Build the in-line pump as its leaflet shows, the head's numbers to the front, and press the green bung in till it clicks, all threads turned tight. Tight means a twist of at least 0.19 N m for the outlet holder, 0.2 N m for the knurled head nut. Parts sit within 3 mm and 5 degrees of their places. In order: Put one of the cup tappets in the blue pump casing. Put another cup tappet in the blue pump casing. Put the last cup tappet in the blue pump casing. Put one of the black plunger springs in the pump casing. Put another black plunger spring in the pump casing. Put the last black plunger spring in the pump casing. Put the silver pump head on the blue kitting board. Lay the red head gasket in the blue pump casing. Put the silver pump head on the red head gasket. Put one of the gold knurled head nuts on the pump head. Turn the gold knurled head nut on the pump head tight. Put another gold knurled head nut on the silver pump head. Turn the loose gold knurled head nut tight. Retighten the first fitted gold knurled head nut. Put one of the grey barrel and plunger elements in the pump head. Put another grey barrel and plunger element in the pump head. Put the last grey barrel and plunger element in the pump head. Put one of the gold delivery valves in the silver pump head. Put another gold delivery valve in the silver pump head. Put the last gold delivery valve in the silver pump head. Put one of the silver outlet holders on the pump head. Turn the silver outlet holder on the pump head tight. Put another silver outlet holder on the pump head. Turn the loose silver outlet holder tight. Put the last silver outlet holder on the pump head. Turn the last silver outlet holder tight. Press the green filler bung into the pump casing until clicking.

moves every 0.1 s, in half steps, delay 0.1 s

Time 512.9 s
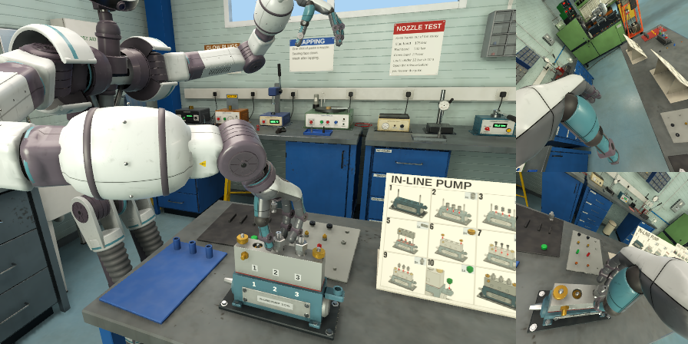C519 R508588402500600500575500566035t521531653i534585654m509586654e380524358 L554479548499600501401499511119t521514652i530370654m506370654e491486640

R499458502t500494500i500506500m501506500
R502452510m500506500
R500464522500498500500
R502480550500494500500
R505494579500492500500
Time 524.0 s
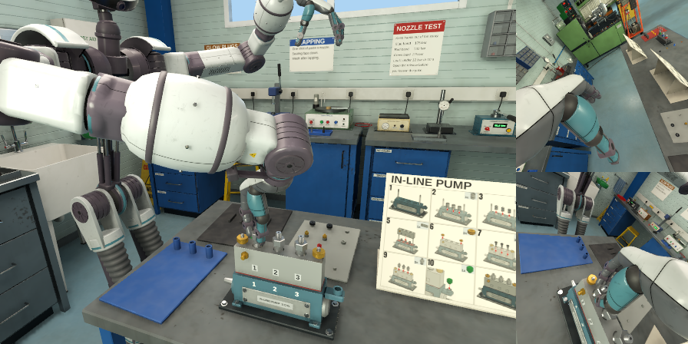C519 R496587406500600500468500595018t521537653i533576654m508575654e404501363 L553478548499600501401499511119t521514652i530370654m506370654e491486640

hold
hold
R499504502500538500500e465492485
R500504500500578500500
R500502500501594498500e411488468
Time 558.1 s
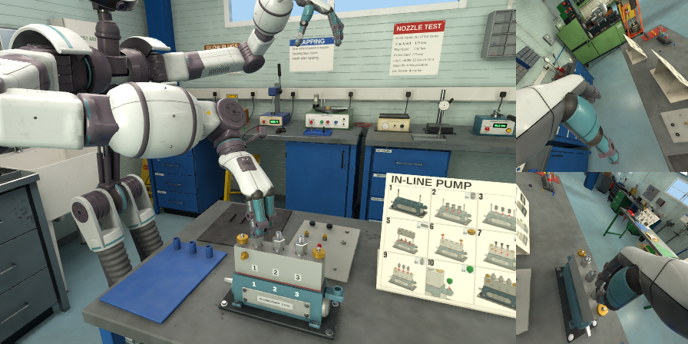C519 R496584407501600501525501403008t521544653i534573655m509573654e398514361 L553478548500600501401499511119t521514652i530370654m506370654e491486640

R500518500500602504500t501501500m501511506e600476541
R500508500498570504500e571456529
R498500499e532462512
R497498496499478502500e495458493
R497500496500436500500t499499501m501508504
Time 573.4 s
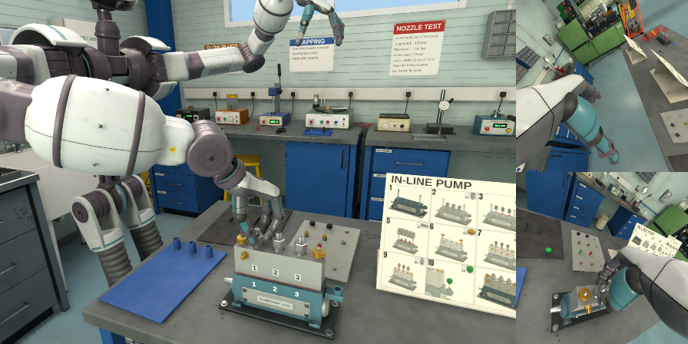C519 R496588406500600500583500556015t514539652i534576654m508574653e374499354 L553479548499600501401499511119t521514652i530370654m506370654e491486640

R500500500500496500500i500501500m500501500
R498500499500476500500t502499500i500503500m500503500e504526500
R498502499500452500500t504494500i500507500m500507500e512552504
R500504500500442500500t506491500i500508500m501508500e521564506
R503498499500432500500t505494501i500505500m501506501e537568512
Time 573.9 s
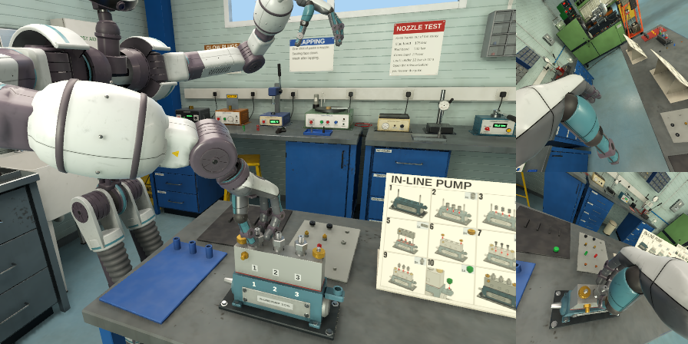C519 R496588406500600500568500574026t516535652i534582654m508580653e376508354 L553479548499600501401499511119t521514652i530370654m506370654e491486640

R498502499501416503500
R500500500501404503500t502500501m500502501
R503498499499396502500
R502500501498406504500
R502500501500446504500
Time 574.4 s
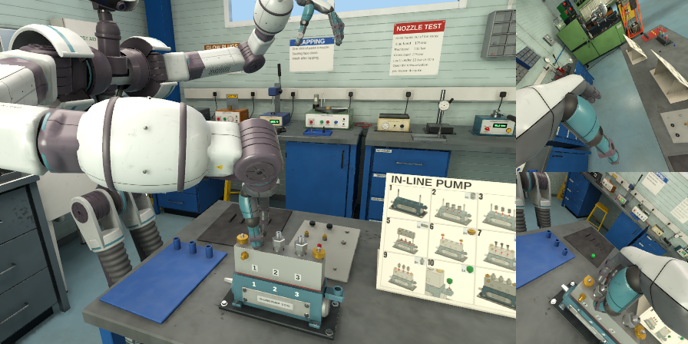C519 R496588406502600501492500600035t521530653i534585654m509585655e396518361 L553478548499600501401499511119t521514652i530370654m506370654e491487640

R502498501498482504500
hold
hold
hold
Rt500502500m500499500
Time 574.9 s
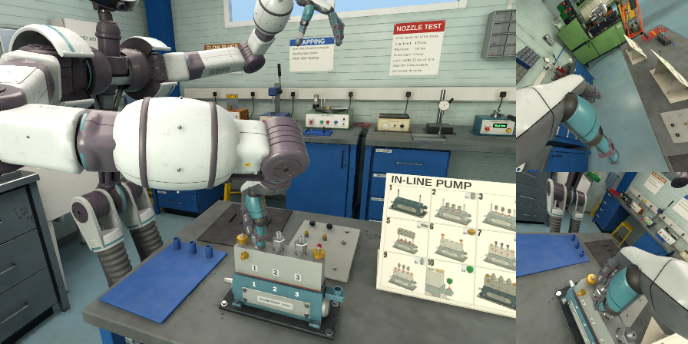C519 R496588406500600500476500597034t521530653i534585654m509585655e399518362 L553478548499600501401499511119t521514652i530370654m506370654e491487640

R500500500t500505500i500497501m500496500
Rt500508500i500494501m500492500
R501502498t500510500i500491500m500490500
Rt500500499m500495500
R500502500500502500500t500498500i500493500m500495500
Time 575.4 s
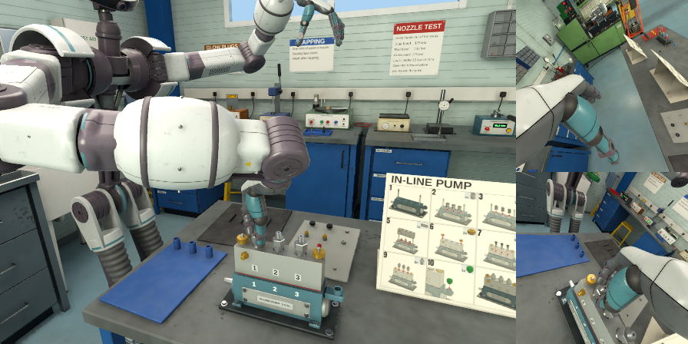C519 R496588406500600500477500597022t521536654i534580655m509578655e399518362 L554479548499600501401499511119t521514652i530370654m506370654e491487640

R500502500500514500500t501509498i499497499m500496498
R499502497500528500500t502525493i498492497m500491496
R499502497500534500500t504537487i497486494m499486493e466494487
R500502500501536498500t506538485i497483494m499483492
R499500502501538498500m498482491
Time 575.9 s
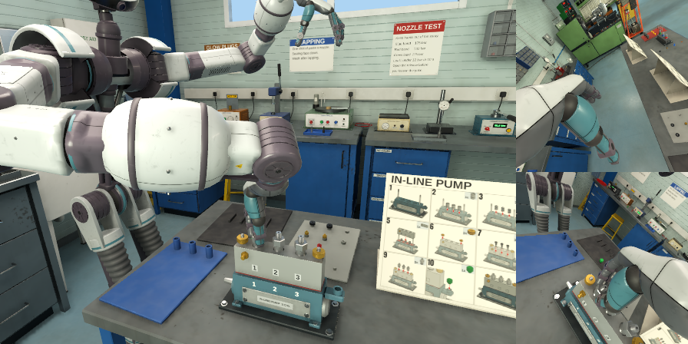C519 R496588406499600500497500600017t518539653i534576654m509576655e393517360 L553478548499600501401499511119t521514652i530370654m506370654e491487640

R502500501500538500500t509537485
R502502501500536500500t511536485i498486494
R503502499501536498500t513535486i498487495
R504500502501538498500e462488490
R504500502499538497500t514532488
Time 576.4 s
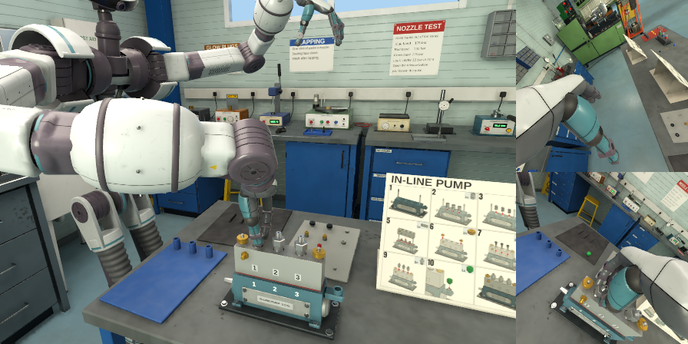C519 R496588406499600500530500595013t514541652i535574654m507575654e383516357 L553478548499600501401499511119t521514652i530370654m506370654e491487640

R503500504499538497500t515531488m501484492
R504500502501538498500
R506500501501538498500
R506500501500538500500t515530489m500482492
R506500501498538499500
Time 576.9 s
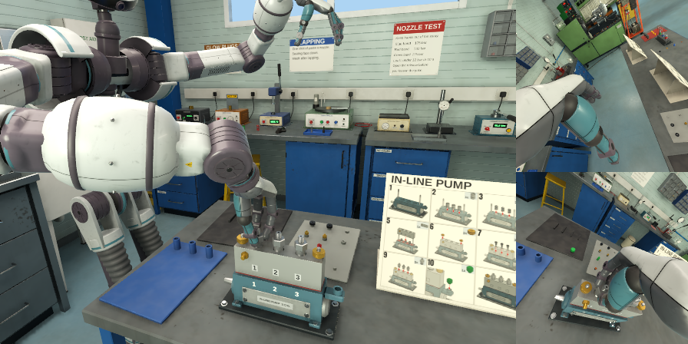C519 R495588406500600500557500582012t515542652i536572653m508576654e376514355 L553478548499600501401499511119t521514652i530370654m506370654e491486640

R507500499499536497500e480484495
R507500499501524498500t516529489i496491496m499483492
Rt517528490m499484493
Rt518528490i496492497m500483492
hold
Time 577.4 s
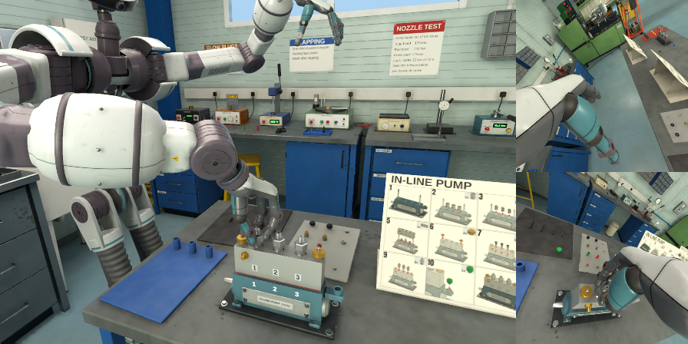C519 R495588406500600501574500568012t515541652i535571653m507577654e372512354 L553478548500600501401499511119t521514652i530370654m506370654e491487640

Rt514521494i497494498m500487495
Rt505507498i499498499m499495498
R508498497t499500500i500500499m499500500
Rt499500500i500501500
Rt500500499i500501500m500501500
Rt501501499i499501500m500502500
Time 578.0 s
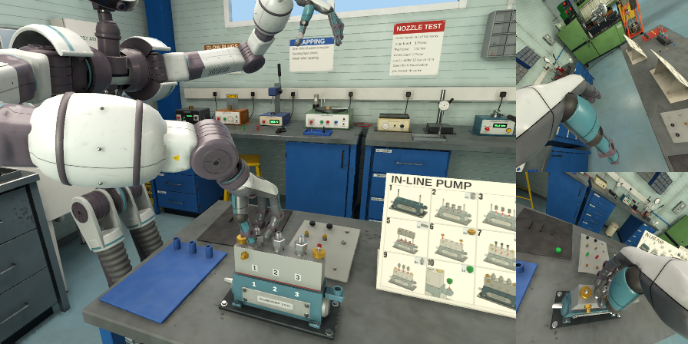C519 R496588407500600501574500567018t514537653i537574654m507577655e372512354 L553478548499600501401499511119t521514652i530370654m506370654e491486640

Rt501500499i499502499m500504500
Rt503495500i499507500m500507500
Rt505492501i499510501m501507500
Rt505493501i498509501m501504500
Rt503498501i498504501m501501500
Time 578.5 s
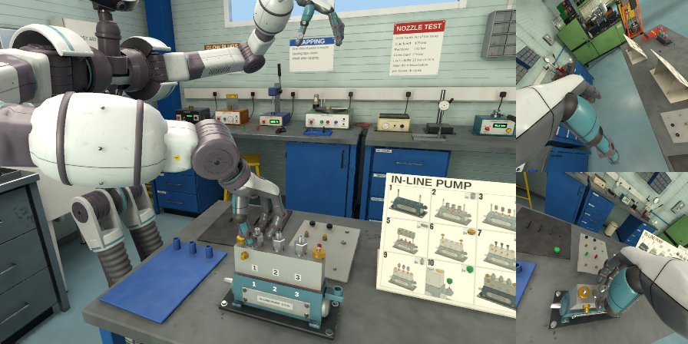C519 R496588406500600501575500567033t519531653i535583654m508585655e372512354 L553479548499600501401499511119t521514652i530370654m506370654e491487640

R500498500t502499500i499501500m501500500
R500478500t501497500i500503500m501504500
R499458502
R500454509i500503500
R500464522500498500500
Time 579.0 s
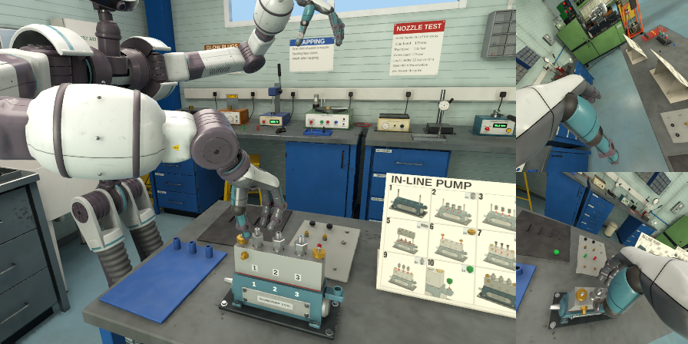C519 R496581407500600500575500567041t521527653i534589654m509589655e372510354 L553478548499600501401499511119t521514652i530370654m506370654e491486640

R498488553500490500500
R498510580500484500500e531502505
R496532597499482502500
R499540600500480500500
R496548601500480500500
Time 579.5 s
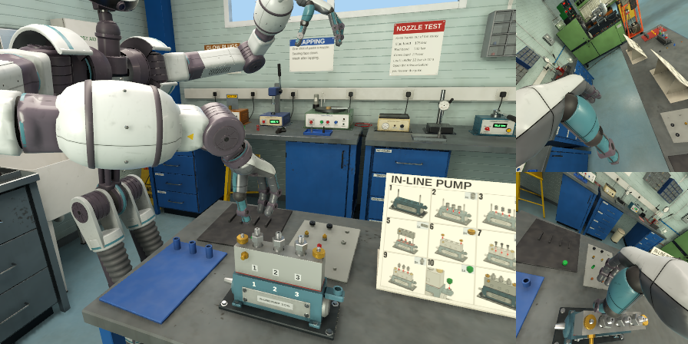C519 R495584425500600500566500575042t521527653i534589654m509590655e378510355 L553479548499600501401499511119t521514652i530370654m506370654e491487640

R495552598500480500500e555526516
R495554598500478500500e557526520
R496558597500478500500e558532523
R495562594502480501500e558538527
R496566592502480501500e557540529
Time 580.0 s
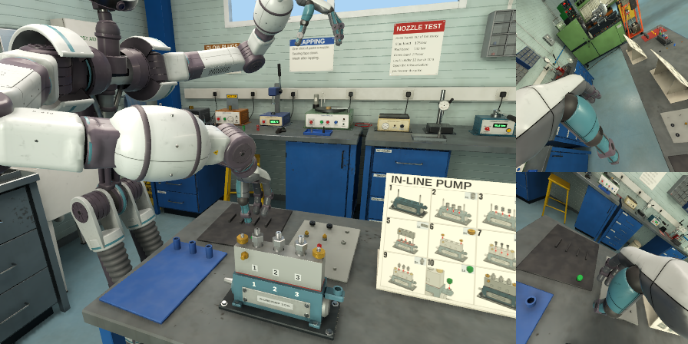C519 R493598451500600499550501586042t521527653i534589654m509590655e393518360 L553478548499600501401499511119t521514652i530370654m506370654e491486640

R497568586501480498500e555542532
R495570576501480498500e551544532
R494564551e534538526
R498550526500496500500
R501524507
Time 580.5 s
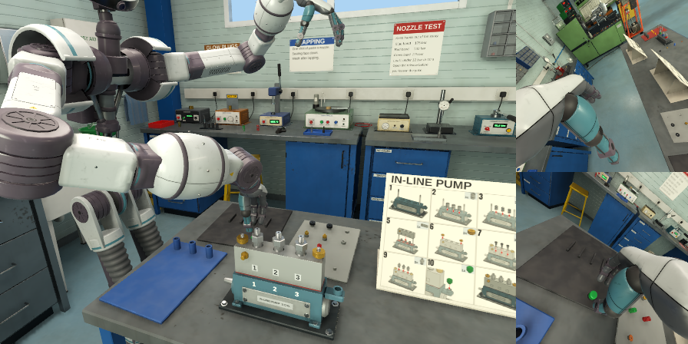C519 R492617470500600500537501593042t521527653i534589654m509590655e407530369 L554478548499600501401499511119t521514652i530370654m506370654e491486640

hold
R500500500501500498500
R500500500
R500504500t500502500i500499500m500498500
R500512500t500505500i500496500m500495500
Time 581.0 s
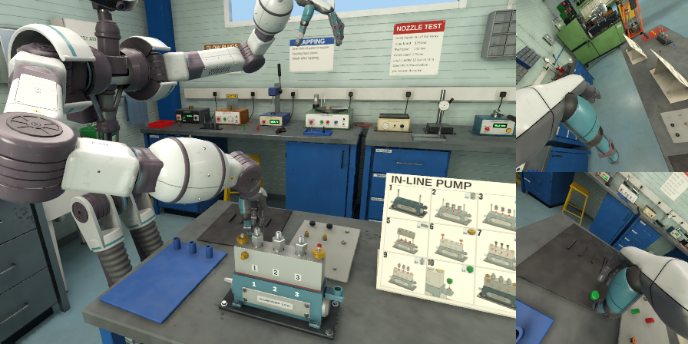C519 R492618471500600500537500593041t521527653i534589654m509589655e407531370 L553479548499600501401499511119t521514652i530370654m506370654e491486640

R502522501i500496500m500495500
R502530501t500504500i500495500m500495500
R500534500t500503500i500496500m500495500
R498532499t500503500i500496500m500495500
R500524500t500503500i500495500m500495500
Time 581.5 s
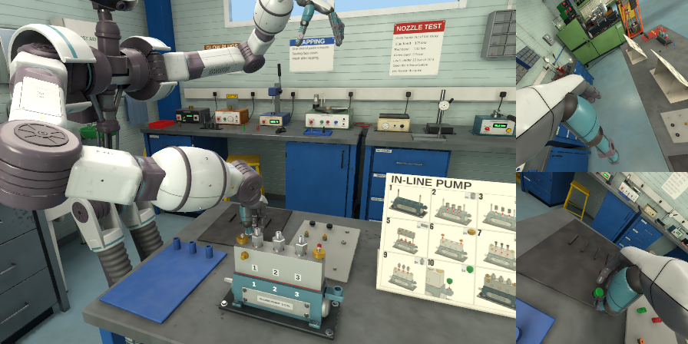C519 R492626471500600500537500593028t521533653i534582654m509581655e407535371 L554479548499600501401499511119t521514652i530370654m506370654e491486640

R500512500t500503500i500495500m500495500
Rt500504500i500495500m500495500
Rt500504500i500495500m500495500
Rt500504500i500495500m500495500
Rt500504500i500495500m500494500
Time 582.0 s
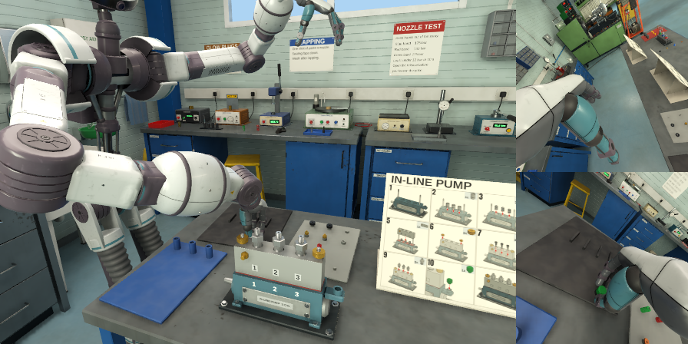C519 R492627471500600500537500593016t522538653i534574655m509574655e407536371 L553478548499600501401499511119t521514652i530370654m506370654e491486640

Rt500499500i500495500m500500499
Rt500506498i499498499m499497498
Rt501516495i498495497m499493496
Rt502520494i498493497m499491496
Rt502518495
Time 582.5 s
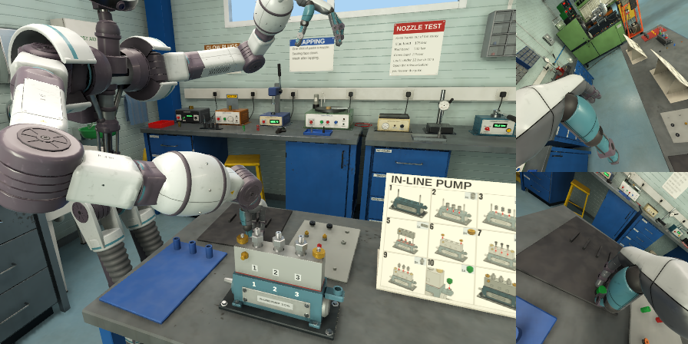C519 R492627471500600500537500593012t522540653i533573654m509572654e407536371 L553479548499600501401499511119t521514652i530370654m506370654e491486640

Rt501516495
Ri499491497
hold
hold
R503484499
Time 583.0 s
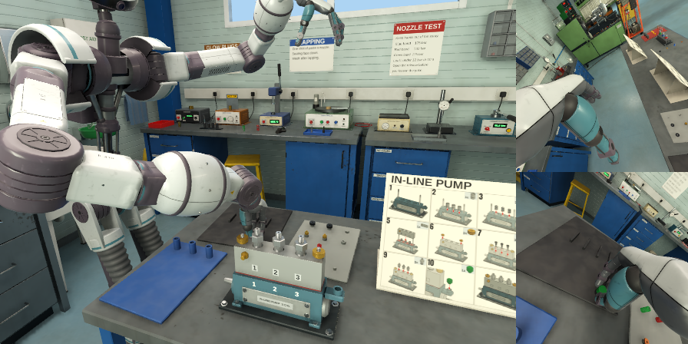C519 R492627471500600500537500593011t522541652i534572654m508572654e407536371 L553479548499600501401499511119t521514652i530370654m506370654e491486640

R507470499e506480496
R528466498
R552472495
R575476489
R594474482t501517495i498492497m500490496e552494526
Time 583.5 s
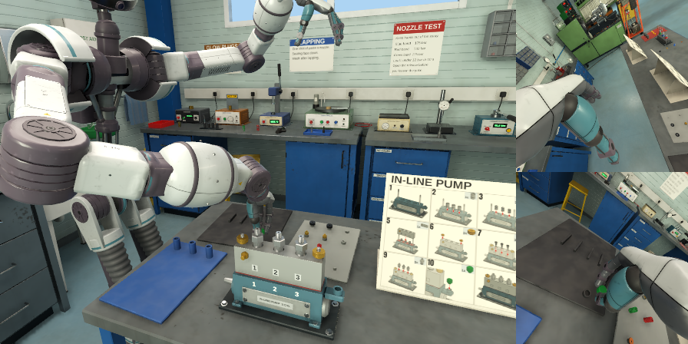C519 R499621470500600500537500593011t522541652i534572654m508572654e411533372 L553478548499600501401499511119t521514652i530370654m506370654e491486640

R598474473e554490530
R597474468t501519494i497491497m500489496e550494530
R592472459t502522492i497490496m499488494e544496529
R587476452t502523492i498489496e541496530
R582474440i498489496e537494528
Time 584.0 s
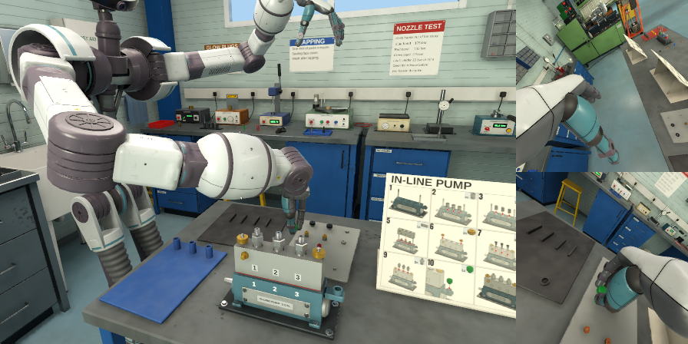C519 R525614462500600500536500593011t522541652i533572654m509572654e424532380 L554479548499600501401499511119t521514652i530370654m506370654e491486640

R576476433m499488495e533492523
R566480423e529494519
R556478416e523492516
R542476407e515488510
R531478403e511488505
